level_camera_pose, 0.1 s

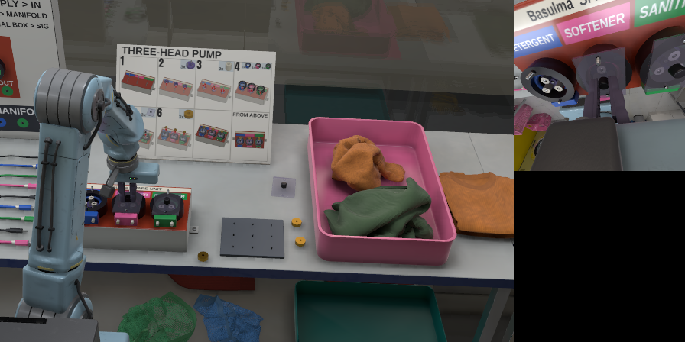R -244 1064 1264, 0 100 0, 100 0 -1, 12. Camera 1177, 3 61 79, 100 -5 0
R439766566500600500600500499012

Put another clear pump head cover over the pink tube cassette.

R439766566500600500600500499022
